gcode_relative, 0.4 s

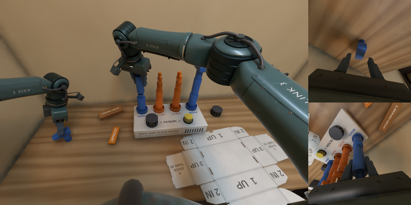R 610 -23 231, 23 -16 -96, 56 83 -1, 33. L 524 337 90, -17 30 -94, -87 -48 0, 50. Base. Head -8 41. Camera 112 -12 542, 75 -11 -65, -14 -99 0

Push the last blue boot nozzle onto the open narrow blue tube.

T1 G91 G1 X-0.3 Y0.6 Z-15.5 A0.0 B0.0 C0.0 S26.6
T2 G91 G1 X0.6 Y0.3 Z-34.0 A0.0 B0.0 C0.3 S50.3
